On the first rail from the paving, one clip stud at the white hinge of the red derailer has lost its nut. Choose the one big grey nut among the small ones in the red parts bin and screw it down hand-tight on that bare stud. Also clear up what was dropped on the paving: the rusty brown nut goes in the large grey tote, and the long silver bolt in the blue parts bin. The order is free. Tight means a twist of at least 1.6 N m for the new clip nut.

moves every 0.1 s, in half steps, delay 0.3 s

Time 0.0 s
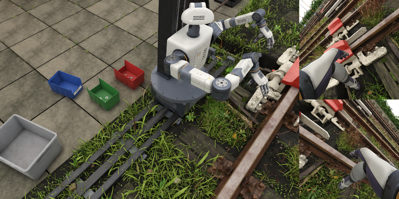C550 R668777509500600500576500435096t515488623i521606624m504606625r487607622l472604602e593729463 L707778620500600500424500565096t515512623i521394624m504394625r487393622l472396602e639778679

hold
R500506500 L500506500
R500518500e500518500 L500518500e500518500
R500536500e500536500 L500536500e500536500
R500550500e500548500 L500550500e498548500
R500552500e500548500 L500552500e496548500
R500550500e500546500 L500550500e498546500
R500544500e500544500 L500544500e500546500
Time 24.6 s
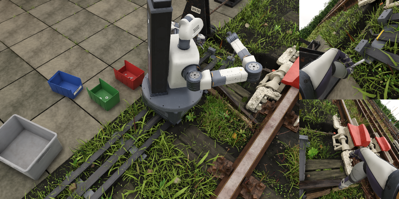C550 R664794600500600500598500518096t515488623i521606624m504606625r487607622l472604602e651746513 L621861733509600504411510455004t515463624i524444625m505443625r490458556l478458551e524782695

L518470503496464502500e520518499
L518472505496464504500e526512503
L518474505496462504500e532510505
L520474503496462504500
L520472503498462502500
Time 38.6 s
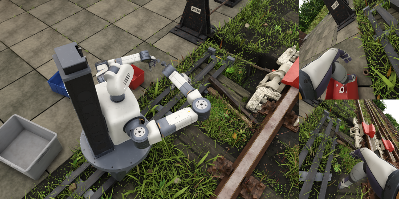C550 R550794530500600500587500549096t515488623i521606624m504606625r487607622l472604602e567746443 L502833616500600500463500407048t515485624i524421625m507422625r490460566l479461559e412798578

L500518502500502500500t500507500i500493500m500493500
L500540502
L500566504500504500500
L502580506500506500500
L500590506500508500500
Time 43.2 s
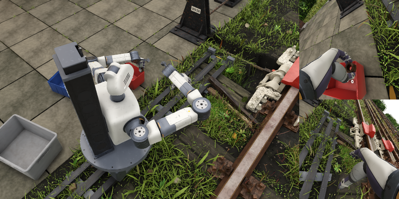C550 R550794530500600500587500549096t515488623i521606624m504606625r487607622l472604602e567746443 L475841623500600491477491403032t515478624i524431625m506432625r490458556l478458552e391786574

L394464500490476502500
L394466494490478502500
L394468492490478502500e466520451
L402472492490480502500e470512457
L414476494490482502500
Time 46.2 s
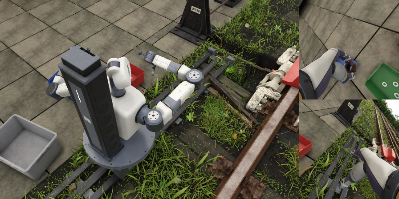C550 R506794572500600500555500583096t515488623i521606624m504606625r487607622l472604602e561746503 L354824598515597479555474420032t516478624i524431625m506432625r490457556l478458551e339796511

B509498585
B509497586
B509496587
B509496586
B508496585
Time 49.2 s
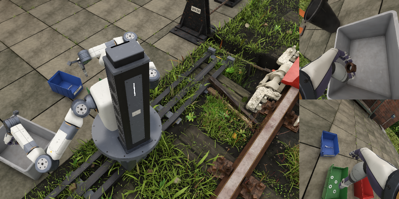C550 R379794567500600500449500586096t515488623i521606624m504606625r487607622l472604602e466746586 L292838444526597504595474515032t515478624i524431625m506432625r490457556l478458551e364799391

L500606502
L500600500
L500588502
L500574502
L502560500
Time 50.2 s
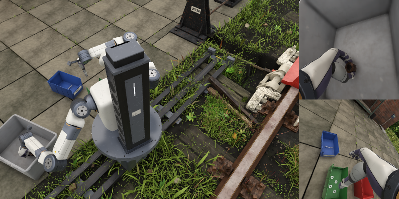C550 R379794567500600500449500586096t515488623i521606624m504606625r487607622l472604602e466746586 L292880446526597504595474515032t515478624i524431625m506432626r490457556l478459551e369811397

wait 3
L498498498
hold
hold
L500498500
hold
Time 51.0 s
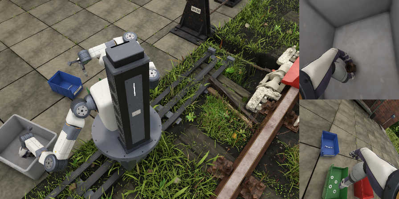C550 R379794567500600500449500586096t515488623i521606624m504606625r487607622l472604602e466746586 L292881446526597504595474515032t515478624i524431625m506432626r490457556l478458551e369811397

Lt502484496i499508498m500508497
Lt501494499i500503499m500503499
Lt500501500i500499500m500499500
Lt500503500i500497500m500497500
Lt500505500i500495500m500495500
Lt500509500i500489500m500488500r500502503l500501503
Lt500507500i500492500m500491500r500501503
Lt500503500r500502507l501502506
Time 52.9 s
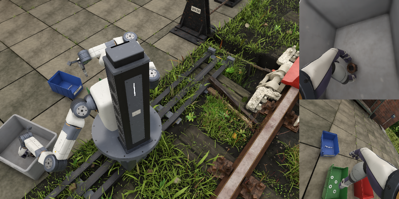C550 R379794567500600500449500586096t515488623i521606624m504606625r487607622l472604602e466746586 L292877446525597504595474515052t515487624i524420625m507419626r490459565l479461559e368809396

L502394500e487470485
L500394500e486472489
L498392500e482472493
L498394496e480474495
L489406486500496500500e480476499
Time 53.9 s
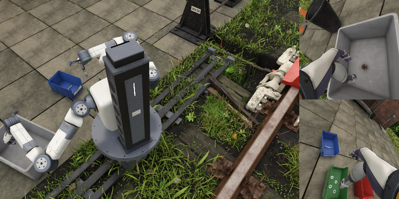C550 R379794567500600500449500586096t515488623i521606624m504606625r487607622l472604602e466745587 L290828442524597504595475519052t515487624i524420625m507419626r490460566l479461559e361796391

L473496467494464506500
L471498465494464506500
L470500463492464508500e484488505
L470502463492464508500e484488505
L468502463494464506500e482488507
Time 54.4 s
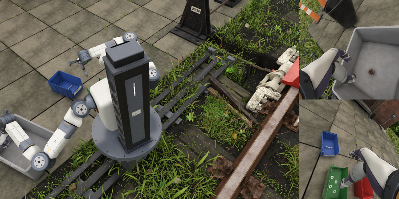C550 R379794567500600500449500586096t515488623i521606624m504606625r487607622l472604602e466745587 L283825435517598506585482550052t515487624i524420625m507419626r490460566l479461559e358795393

L468500463494464506500
L468502463494464506500
L468502463492464508500
L468502463492464508500
L471500465494466508500
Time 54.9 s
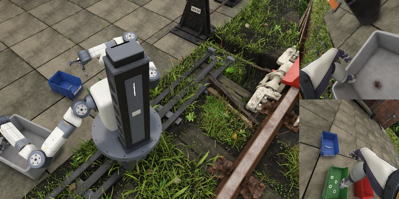C550 R379794567500600500449500586096t515488623i521606624m504606625r487607622l472604602e466746586 L275825425509599505565490575052t515487624i524420625m507419626r490460566l479461559e353792395

L475500469496470506500
L477502473494474504500
L481502479496478504500
L487500483496484504500
L494498490498490502500
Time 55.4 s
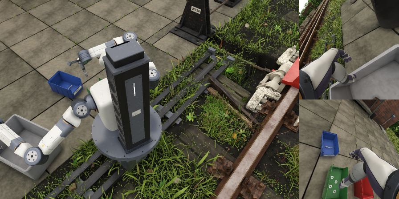C550 R379794567500600500449500586096t515488623i521606624m504606625r487607622l472604602e466746586 L267825416502600502540497591052t515487624i524420625m507419626r490460566l479461559e348790398

hold
hold
L500502500
hold
hold
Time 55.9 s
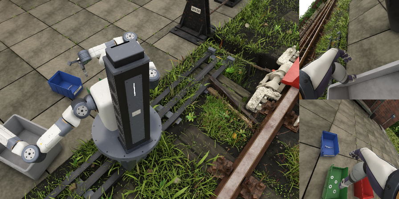C550 R379794567500600500449500586096t515488623i521606624m504606625r487607622l472604602e466746586 L265825413500600500531500595052t515487624i524420625m507419626r490460566l479461559e346789400

hold
L500502500
hold
hold
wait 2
B500500498
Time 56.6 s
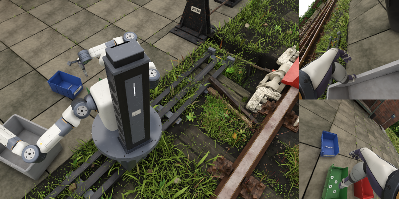C550 R379794567500600500449500586096t515488623i521606624m504606625r487607622l472604602e466746586 L265826413500600500531500595052t515487624i524420625m507419626r490460566l479461559e347789399

B500501493
B500502486
B499503480
B498503474
B498504469
B498505463
B498506459
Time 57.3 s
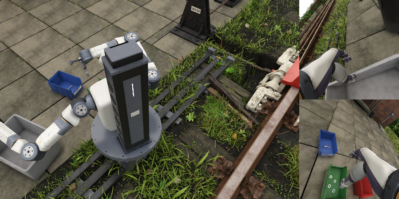C550 R383794570500600500453500588096t515488623i521606624m504606625r487607622l472604602e472746585 L262826421500600500535500594052t515487624i524420625m507419626r490460566l479461559e342789405

B497507453
B496508449
B495509444
B494509439
B493510434
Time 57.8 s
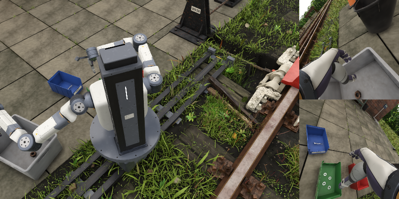C550 R398794578500600500466500594096t515488623i521606624m504606625r487607622l472604602e488746579 L255826449500600500549500587052t515487624i524420625m507419626r490460566l479461559e332789422

B493511430
B491511427
B489511425
B488512422
B487512420
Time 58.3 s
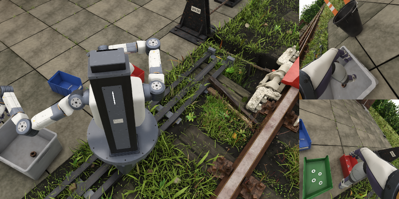C550 R422794585500600500490500599096t515488623i521606624m504606625r487607622l472604602e511746564 L254826493500600500568500573052t515487624i524420625m507419626r490460566l479461559e321789450

B486511416
B484511415
B483511413
B482510413
B481508413
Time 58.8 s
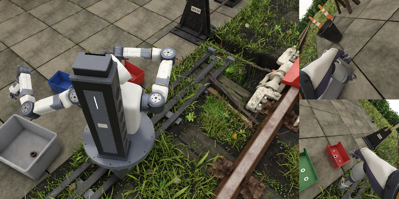C550 R455794582500600500519500598096t515488623i521606624m504606625r487607622l472604602e534746535 L267826544500600500587500550052t515487624i524420625m507419626r490460566l479461559e319789483

B481506413
B480506412
B481505413
B480503414
B481501415
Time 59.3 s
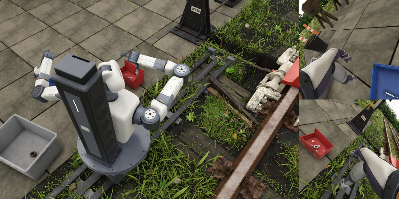C550 R489794565500600500550500587096t515488623i521606624m504606625r487607622l472604602e550746495 L299826589500600500598500520052t515487624i524420625m507419626r490460566l479461559e329789514

B482500417
B483500418
B483499421
B484497425
B486496429
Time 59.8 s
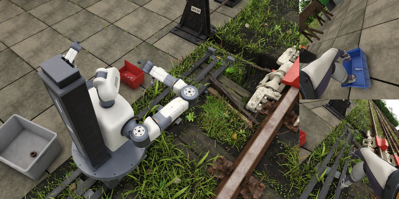C550 R518794537500600500574500567096t515488623i521606624m504606625r487607622l472604602e554746452 L344826619500600500599500489052t515487624i524420625m507419626r490460566l479461559e350789538

B488497432
B489497435
B490496440
B491495443
B492496448
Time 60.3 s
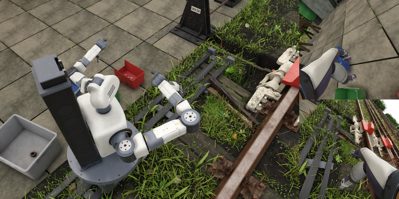C550 R537794505500600500589500545096t515488623i521606624m504606625r487607622l472604602e549746415 L392826631500600500593500462052t515487624i524420625m507419626r490460566l479461559e375789551

B493497453
B495497459
B496497463
B496497469
B497498475
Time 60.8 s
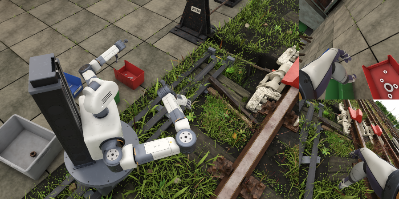C550 R546794480500600500596500527096t515488623i521606624m504606625r487607622l472604602e542746389 L428826631500600500584500445052t515487624i524420625m507419626r490460566l479461559e395789556

B498498480
B499499486
B499499492
hold
hold
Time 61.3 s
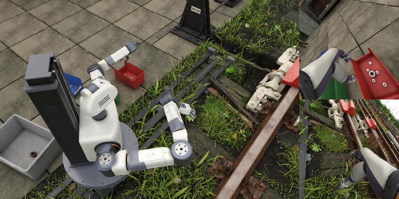C550 R550794466500600500599500517096t515488623i521606624m504606625r487607622l472604602e537746378 L447826628500600500578500437052t515487624i524420625m507419626r490460566l479461559e406789557

hold
hold
L502520502t500503500i500497500m500497500
L504544506t500504500i500496500m500496500
L504572508
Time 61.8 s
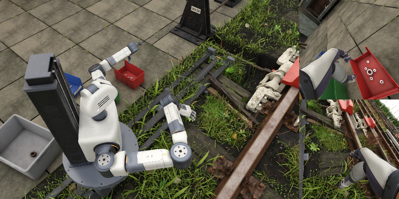C550 R550794465500600500599500516096t515488623i521606624m504606625r487607622l472604602e537746377 L449826628500600500577500436052t515487624i524420625m507419626r490460566l479461559e406789557

L506588512
L508600512500502500500e516518497
L508602510e520520497
L504600508e524526493
L504596506e528532491
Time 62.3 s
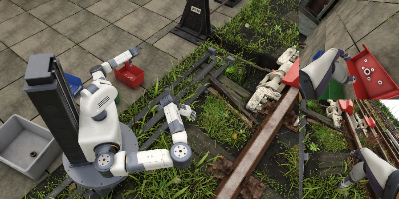C550 R550794465500600500599500516096t515488623i521606624m504606625r487607622l472604602e537746377 L450841630500600500577500436059t515490624i524416625m507416626r490460566l479461559e409793556

L502588502e528532491
L502576502
L500558500
L500546500
L500526500
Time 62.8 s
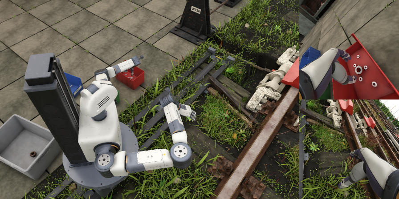C550 R550794465500600500599500516096t515488623i521606624m504606625r487607622l472604602e537746377 L451866631500600500577500436059t515490624i524416625m507416626r490460566l479461559e417800554

hold
hold
hold
hold
hold
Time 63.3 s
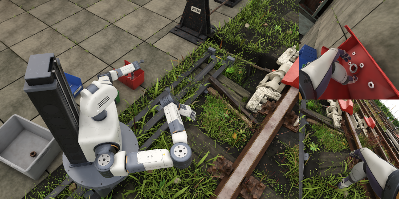C550 R550794465500600500599500516096t515488623i521606624m504606625r487607622l472604602e537746377 L451874631500600500577500436059t515490624i524416625m507416626r490460566l479461559e419803553

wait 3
L500514502t500494500i500505500m499505500
L502526502
L502530498i500505500m500505500
L500524498t500496500i500505500m500506500
L498518500t500496500i500505500m500506500
L500512500i500505500m500506500
Lt500496500i500505500m500506500
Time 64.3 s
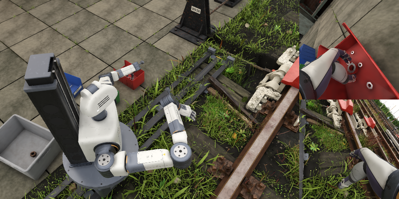C550 R550794465500600500599500516096t515488623i521606624m504606625r487607622l472604602e537746377 L451879631500600500577500436049t515485624i524421625m506421626r490460566l479461559e422805552

Lt500496500i500505500m500501500
Lt500496500i500505500
Lt500496500i500505500
Lt500492499i499504499m500505499
Lt502475493i498512496m500514495r500500498l500500498
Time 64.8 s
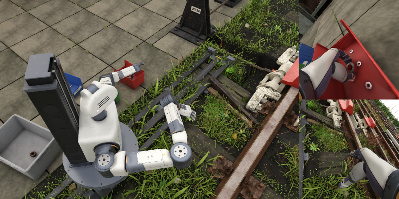C550 R550794465500600500599500516096t515488623i521606624m504606625r487607622l472604602e537746377 L451881631500600500577500436036t515480624i524429626m506428626r490460566l479461559e423806552

Lt504460484i497520493m499521492r500500497
Lt505457480i497522492m499521491r500500497l501500497
Lt505456480i498524492m499522491r500500497
L500488500r500500497l501499498
L500466500r500500497l500500498
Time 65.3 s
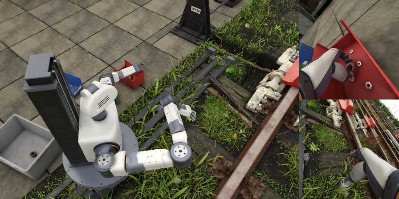C550 R550794465500600500599500516096t515488623i521606624m504606625r487607622l472604602e537746377 L451881631500600500577500436031t515477624i523431625m506430625r490460564l479461558e423806552

L500438502t505457480r500500497l500500498
L500414502
L500398500r500499497l500499498e461454518
L500392500e465452517
L492394496
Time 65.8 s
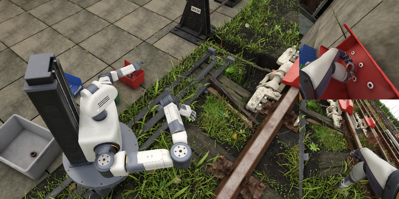C550 R550794465500600500599500516096t515488623i521606624m504606625r487607622l472604602e537746377 L451872631500600500577500436030t515476624i525431625m506430625r490460560l479460554e417802553

L478396491500502500500r499499499l500499498
L461406484500506500500
L443418478498512500500
L429430473498514500500t506457480r500499499
L419436467500514500500
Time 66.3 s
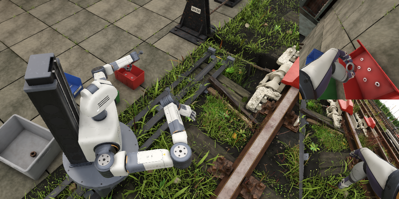C550 R550794465500600500599500516096t515488623i521606624m504606625r487607622l472604602e537746377 L448845630500600501576500435030t515476624i525431625m506430625r490459557l479459552e406793555

L414442463500514500500e422504449
L416444461500514500500e428500449
L418444459500514502500e434500447
L420444457500514500500
L426450461500512500500e460520446
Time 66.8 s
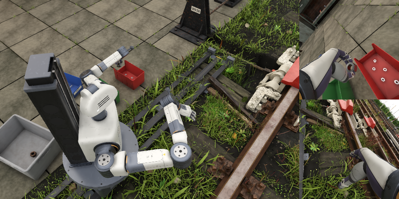C550 R550794465500600500599500516096t515488623i521606624m504606625r487607622l472604602e537746377 L429828622500600500567500426030t515476624i525431625m506430625r490458556l478459551e386794543

L435456465500510500500e472522453
L447466470500508500500
L457472476498506502500
L471480483498506502500
hold
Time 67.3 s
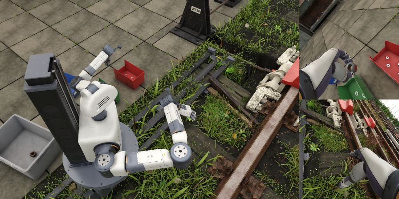C550 R550794465500600500599500516096t515488623i521606624m504606625r487607622l472604602e537746377 L410815612501600501559500419030t515476624i525431625m506430625r490458556l478459551e376797530

L498498498500500500500
hold
hold
hold
B501501497
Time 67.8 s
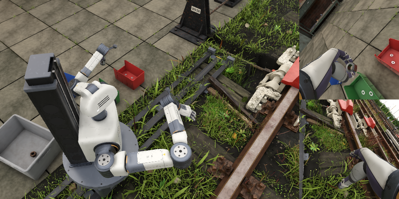C550 R550794465500600500599500516096t515488623i521606624m504606625r487607622l472604602e537746377 L405812609500600500556500417030t515476624i525431625m506430625r490458556l478459551e374797527

B503503491
B506506485
B509508478
B512511472
B515514465
Lt507457480i496525491r500499500 B518516460
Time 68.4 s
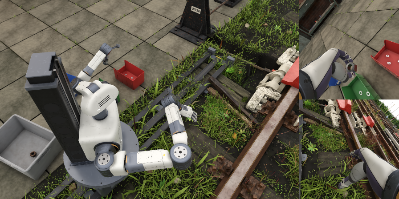C550 R553794462500600500599500512096t515488623i521606624m504606625r487607622l472604602e537746375 L415812612500600500553500415030t515476624i525431625m506430625r490458556l478459551e380797532

B520519454
B521524449
B523528444
B526532438
B527537433
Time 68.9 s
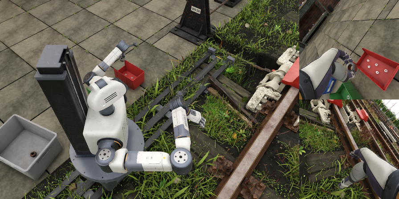C550 R566794452500600500600500497096t515488623i521606624m504606625r487607622l472604602e536746369 L452812622500600500539500408030t517476624i525431625m506431625r490457556l478459551e405797548

B527541431
B528546426
B526551424
L500500500500500498500t504456479 B525556421
B524561417
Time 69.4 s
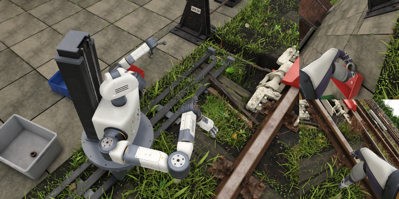C550 R582794439500600500596500472096t515488623i521606624m504606625r487607622l472604602e533746366 L514812631499600500515500401030t517477624i525431625m506431625r490457556l478459551e450797571

B521565415
B516567415
B512569414
Lt503457480 B509571413
B504572412
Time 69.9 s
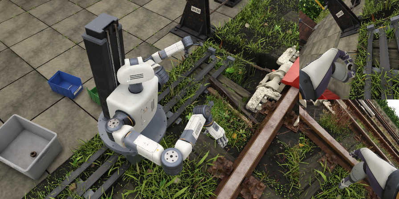C550 R594794427500600500583500445096t515488623i521606624m504606625r487607622l472604602e524746372 L586812631500600500485500401030t517476624i525431625m506431625r490457556l478459551e507797593

B499571413
B495569414
L500498500 B490567414
B486564416
B484560419
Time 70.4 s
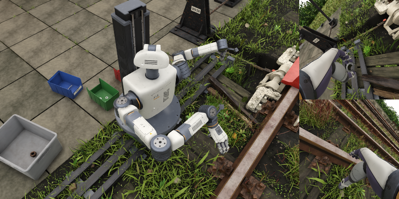C550 R595794421500600500561500421096t515488623i521606624m504606625r487607622l472604602e511746391 L652812617500600500454500411030t516476624i525431625m506431625r490457556l478459551e565797606

B481556423
B479550427
B478546429
B478541433
B478536438
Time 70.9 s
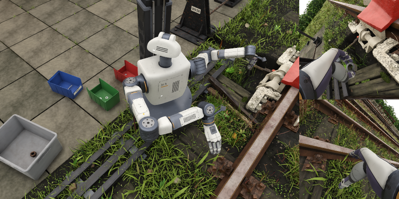C550 R585794422500600500536500407096t515488623i521606624m504606625r487607622l472604602e497746418 L698812593500600500430500428030t516476624i525431625m506431625r490457556l478459551e611797608

B479531442
B480526446
B481522452
B484519459
B486515465
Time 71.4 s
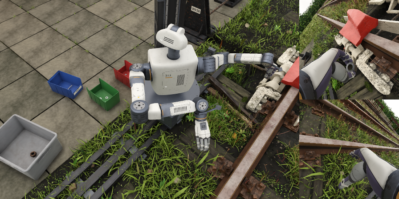C550 R572794427500600500514500401096t515488623i521606624m504606625r487607622l472604602e485746443 L720812568500600500416500446030t516476624i525431625m506431625r490457556l478459551e639797602

B488511470
B491509476
B493507483
B495504489
hold
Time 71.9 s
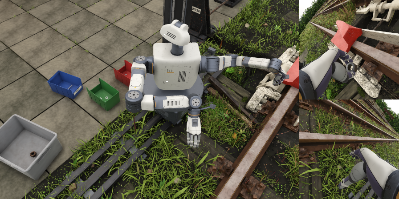C550 R563794431500600500501500400096t515488623i521606624m504606625r487607622l472604602e479746458 L728812553500600500410500457030t516476624i525431625m506431625r490457556l478459551e652797597

hold
hold
hold
L504510500500494500500
L508520500500486500500
L512534500500476500500
